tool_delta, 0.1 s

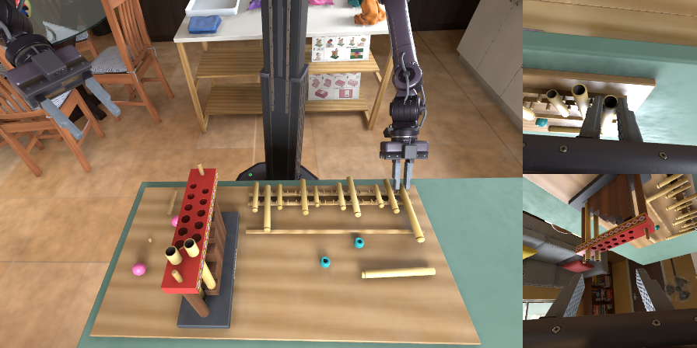R -307 293 390, 62 64 -46, 60 0 80, 64. L 359 627 482, -2 76 -65, 100 0 -3, 17. Base. Camera 662, -4 76 65, 100 5 0

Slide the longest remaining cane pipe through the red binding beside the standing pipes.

R500500500 L481497481499500503484 B500500500
